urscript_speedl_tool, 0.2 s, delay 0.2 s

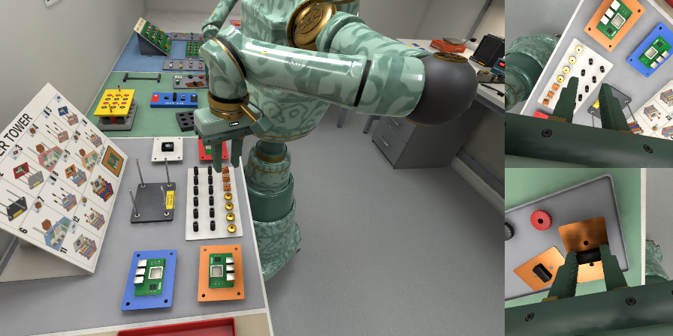R -159 581 1369, 0 100 0, 99 0 17, 29. L -21 363 430, 0 100 1, -87 0 -49, 28. Base. Camera 1488, 6 65 76, 100 -9 0

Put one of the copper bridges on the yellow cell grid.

speedl(in_tool([-0.137, -0.177, -0.032, 0.00, -0.01, -0.75]), a=5) # right
rq_move(212) # right
speedl(in_tool([0.000, 0.000, 0.000, 0.00, 0.00, 0.00]), a=5) # left
rq_move(191) # left
set_base([0.000, 0.000, 0.00])
